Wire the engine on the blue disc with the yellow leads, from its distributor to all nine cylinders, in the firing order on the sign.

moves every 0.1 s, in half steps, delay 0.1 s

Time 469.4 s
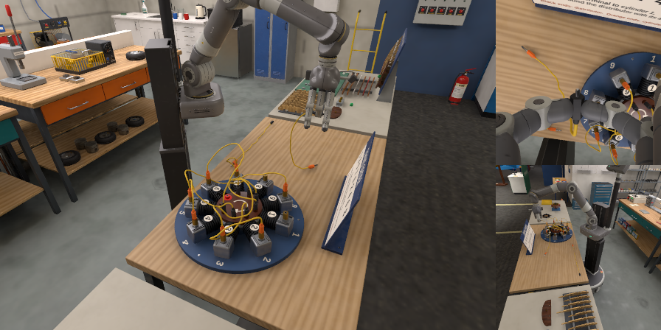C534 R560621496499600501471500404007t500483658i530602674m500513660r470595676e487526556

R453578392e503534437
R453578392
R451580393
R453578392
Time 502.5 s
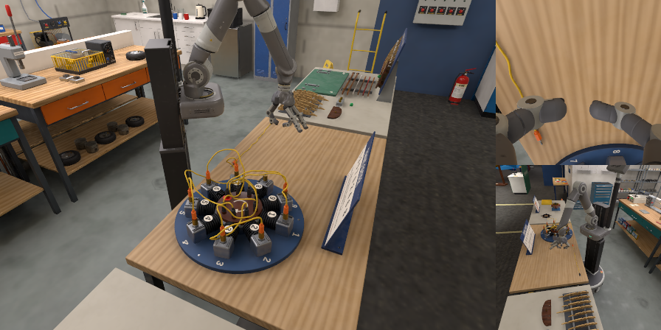C534 R536672594496599488581496442025t500475658i530625657m500523660r470625657e487520592

R488518608506492497500
R488518606506492497500
R488516604506492499500
R488516606506492499500
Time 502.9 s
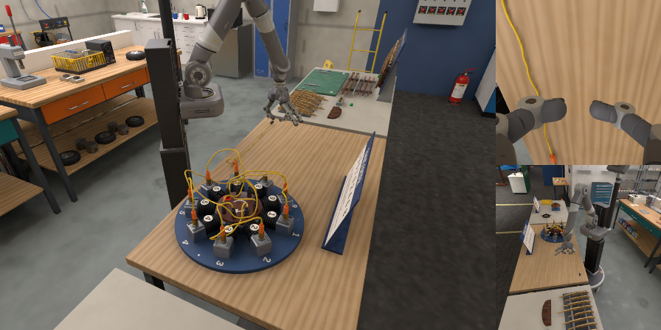C534 R534676618499600491585496447025t500475658i530625657m500523660r470625657e490522602

R490516607506492497500
R490516605506490497500e511518543
R490518603506490497500e513520542
R489520601506492497500
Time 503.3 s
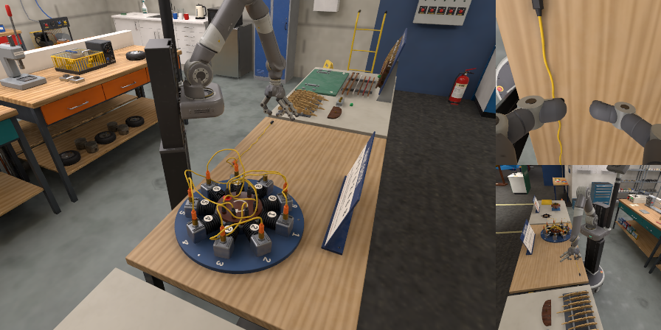C534 R531679642501600494588497453025t500475658i530625657m500523660r470625657e493527613

R492528597506494497500
R495540590506494499500
R502546569504494499500
R508546543
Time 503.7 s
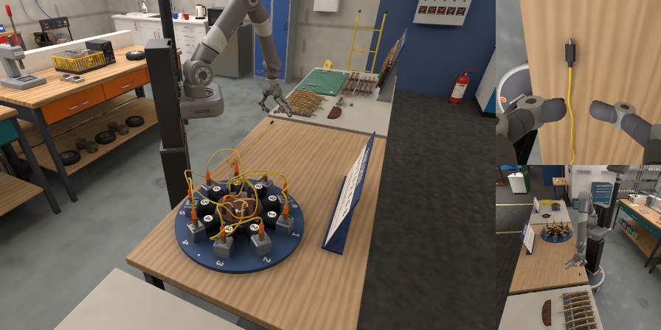C534 R530687663502600497590497457025t500475658i530625657m500523660r470625657e497535625

R506532521
hold
hold
hold
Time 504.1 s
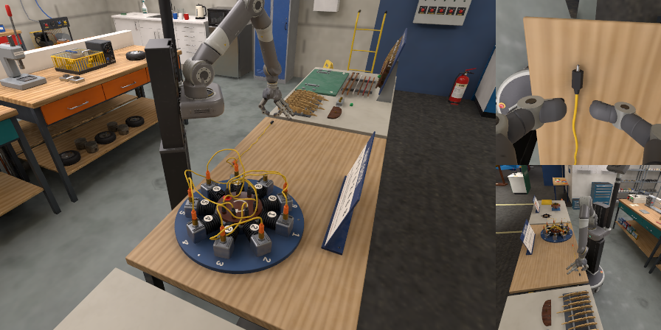C534 R531692667502600498591497458025t500475658i530625657m500523660r470625657e499538628

R502504500
R503516504
R505528507502498498500
R508540511
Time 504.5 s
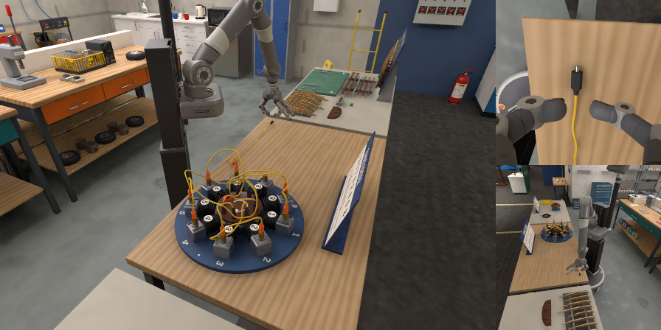C534 R531695668503600498591497458025t500475658i530625657m500523660r470625657e500540630

R508548513
R506544509
R503534506
R500522500
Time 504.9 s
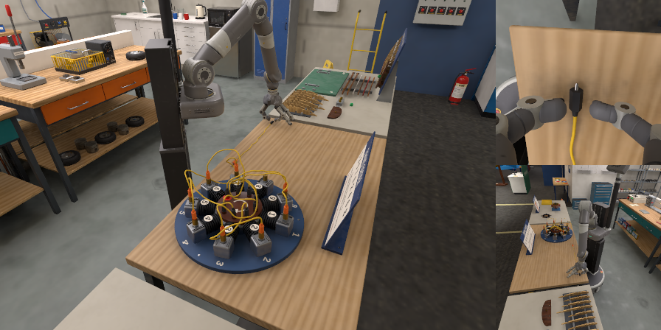C534 R533704670503600499591496459025t500475658i530625657m500523660r470625657e504548635

R500512498
R500506500
hold
hold
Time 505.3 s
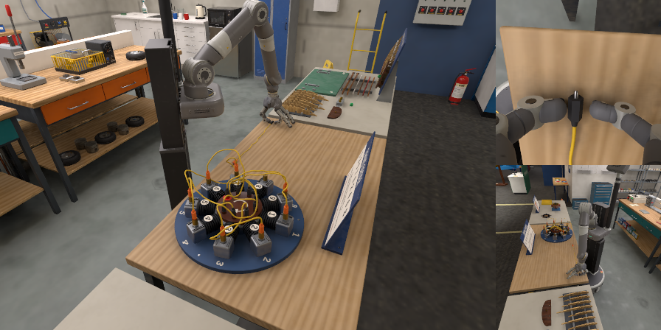C534 R533707670503600499591496459024t500475657i530625657m500523660r470625657e504549636

Rt500503501m500495500
Rt500504501
Rm500495500
Rt500504500m500495500
Rt500503500m500495500
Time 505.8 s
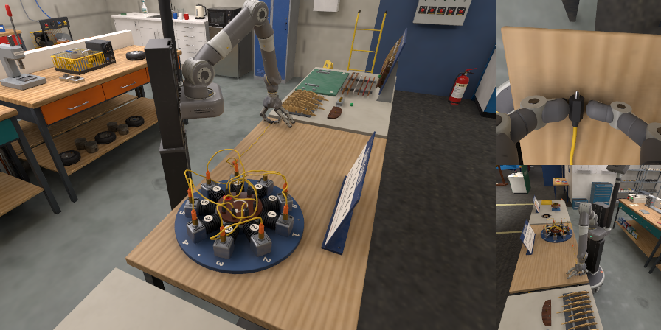C534 R533707670503600499591496459016t500478658i530625657m500518660r470625657e504549636

Rt500503500m500495500
Rt500500499m500498499r500500501
Rt500501498i500497503m500495497r500496504
Ri500495504r500493506
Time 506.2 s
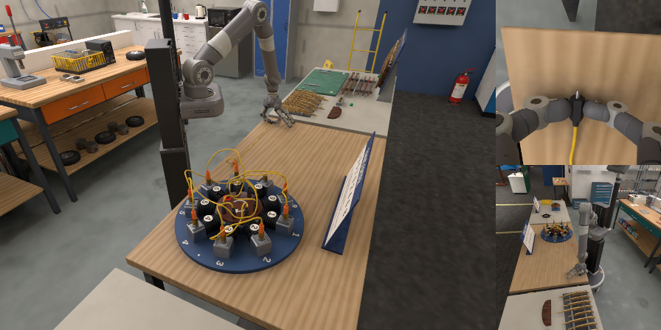C534 R533707670503600499591496459012t500479658i530624657m500515660r470625657e504549636

Rt500503499i500494505m500495498
R500500500i500493506r500497502
Rr500501499
Ri500494505m500495498r500502498
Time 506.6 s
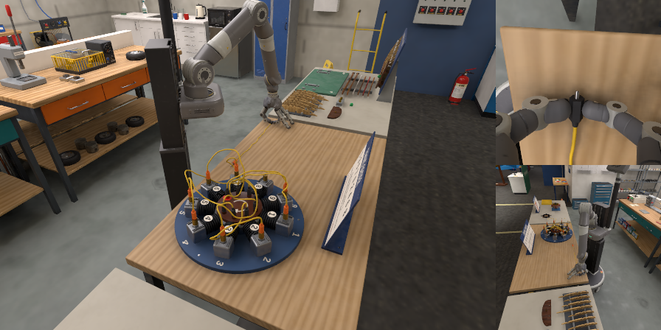C534 R533707670504600499591496459011t500480657i530617663m500514660r470614666e504549636

R500500500
R500494500
R500482500
R501438496t500504499i500499501r500504497
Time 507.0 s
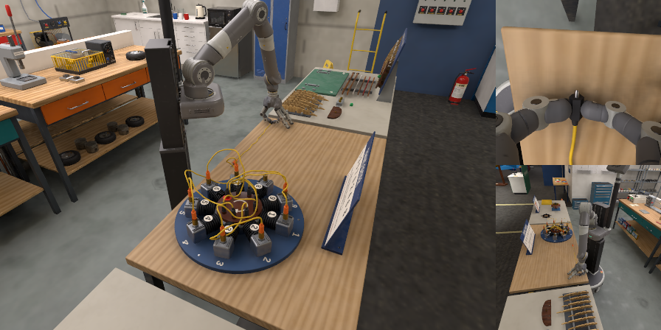C534 R533705670504600499591496459008t500481657i530613666m500512659r470612668e503547636

R502394487500502502500i500498501m500496498e471428436
R506376464500508502500t500504499m500495498r500503497e466420419
R512380441499514504500t500505498i500498501m500494497r500501499
R516388428497516507500i500495503m500493497
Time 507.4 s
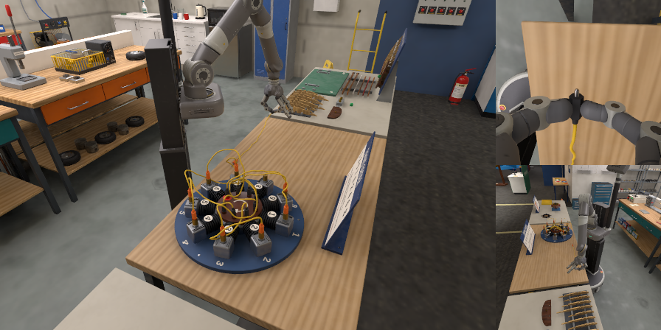C534 R534680663503600499588497454008t500482658i530611668m500512660r470611668e495531620

R515392422497518507500t500506497i500493504m500491496r500501499
R516392418497518509500i500492505r500501500
R518392418497518509500t500507497i500492504m500490495r500500499
R518394418497518509500i500493504r500500499
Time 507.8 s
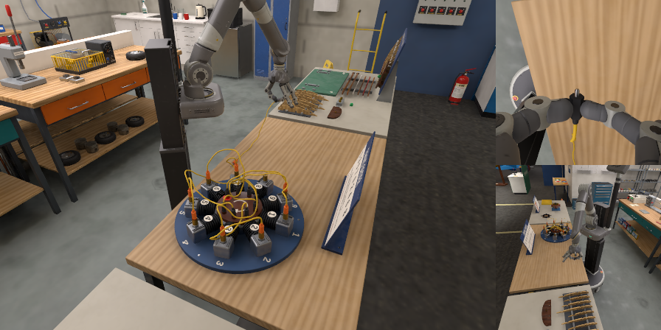C534 R538656645498600498582500442007t500482658i530603673m500512660r470609670e482518604

R516392418497518507500i500494503r500496502
R516392418497518507500i500495502r500492505
R517392420497518509500
R518392420497518509500i500498501r500493504
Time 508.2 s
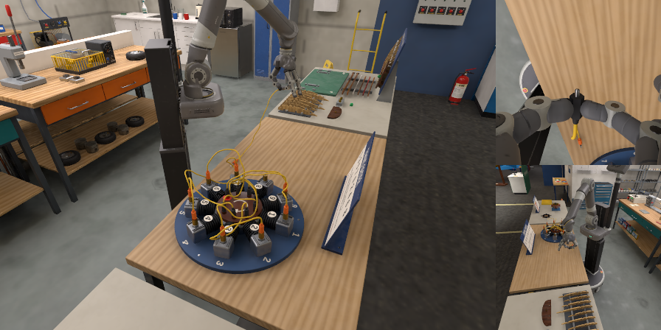C534 R541633628493600497573503432007t500482658i530595676m500512661r470602673e468512596

R518392418497518509500
R516392418499518508500
R518392418499518508500
R520392417497518509500
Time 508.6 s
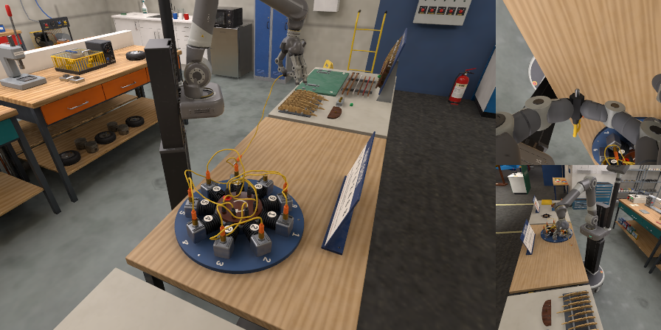C534 R544609610488599499563506422007t500482658i530595676m500512661r470599675e461510592

R524396417499518506500
R540408414498520502500
R560424412500524500500
R585452416499524496500
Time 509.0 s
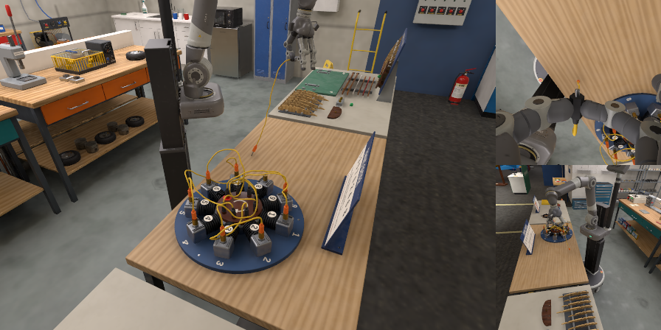C534 R553588592487599501549507413007t500482658i530595676m500512661r470599675e464510589

R604478419498524490500
R610496420498524486500
R600510420497524484500
R554536411498518486500
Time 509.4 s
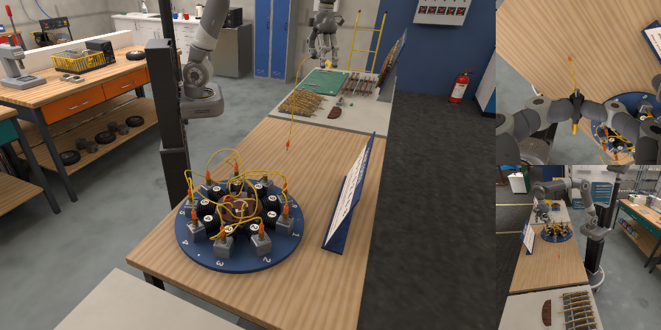C534 R575586575495600502534503406007t500482658i530595676m500512661r470599675e480516585

R502560406498512490500
R450570413497504492500
R422574424
R411576432500498498500
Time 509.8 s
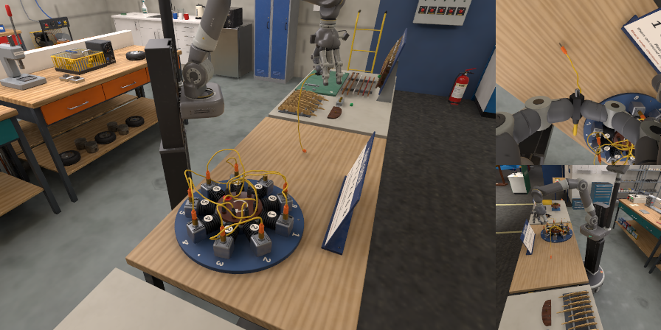C534 R568601556500600501530501405007t500482658i530595676m500512661r470599675e474514581

R411576434500496500500
R411576432
R409574435500496500500
R411574434
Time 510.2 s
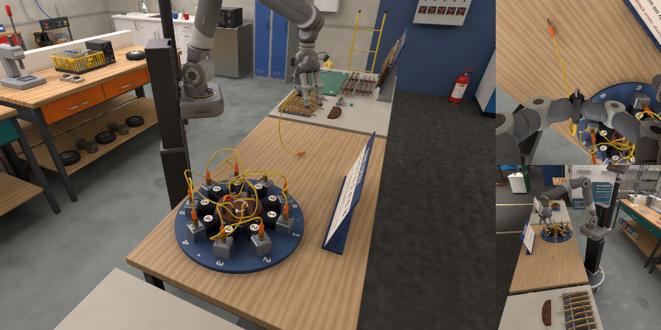C534 R548618542501600501533501405007t500482658i530595676m500512661r470599675e465511580

R413574434498496500500
R415576434498492500500
R421578433498486500500
R435578428498472500500e517512458
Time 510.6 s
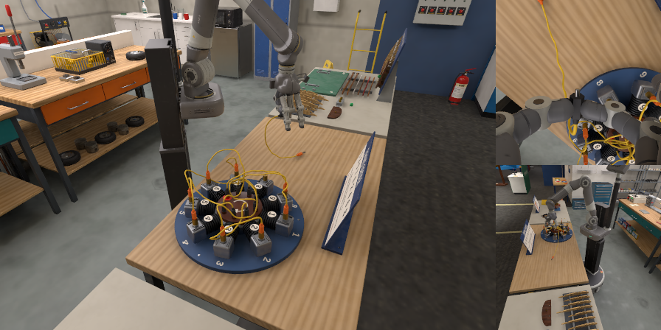C534 R529635527501600501539500408007t500482658i530595676m500512661r470599675e464511576

R450580425500458500500
R464580423500446500500
R475580425498438500500
R482582432498438500500
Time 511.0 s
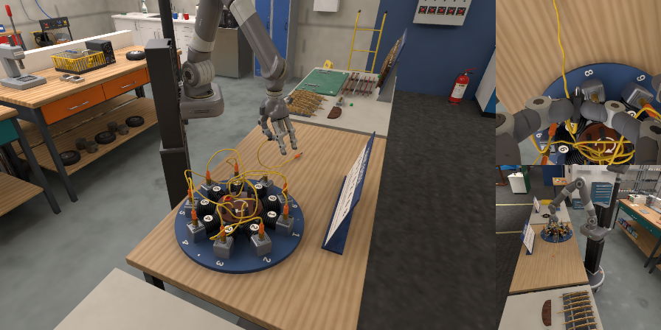C534 R521654510500600501572501430007t500482658i530595676m500512661r470599675e471517562

R486584444498442498500
R493582459498452498500
R498580474498464498500
R502568486498474498500
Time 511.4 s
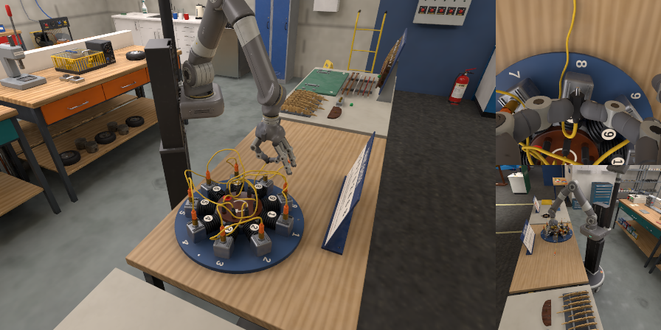C534 R518672500500600501592500461007t500482658i530595676m500512661r470599675e478526547

R502550489498482498500
R503526495
hold
R500498502500500500500
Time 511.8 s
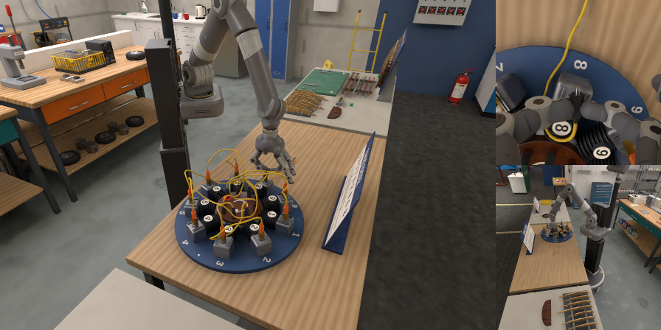C534 R519679499501600501595500469007t500482658i530595676m500512661r470599675e481530542

hold
hold
R498504500498500500500
R496508501
R496514501
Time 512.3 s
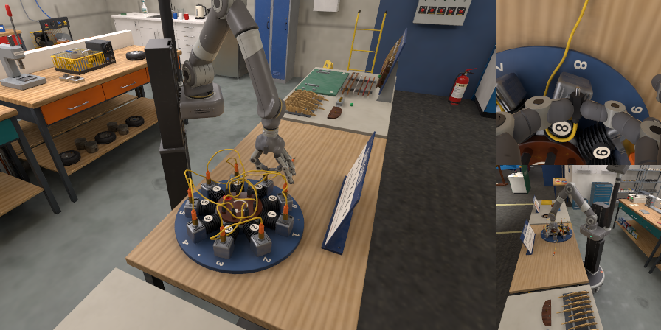C534 R519680499500600500595500469007t500482658i530595676m500512660r470599675e481530542

R496520499
R498522498500502502500
R498524498
R497522496500500500500
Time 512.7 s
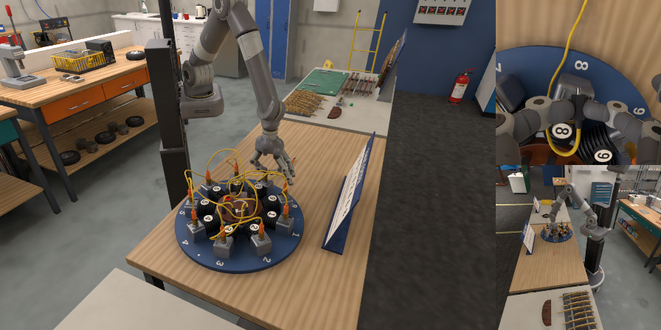C534 R519682499500600500595500468009t500483657i530595676m500515661r470599675e483532541

R495516497t500505498m500486493r500499500
hold
R497502496r500498500
Rr500497501
